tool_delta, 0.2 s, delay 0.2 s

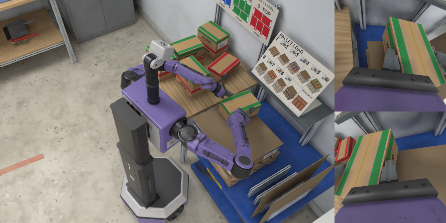R 457 1514 1106, 51 58 64, 66 22 -72, 0. L 388 1515 1249, 81 58 0, 16 -22 -96, 0. Base. Camera 1705, -1 80 60, 100 2 0

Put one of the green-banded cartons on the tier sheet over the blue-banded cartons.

R502493500502501499500 L502507499497501500501 B497500494
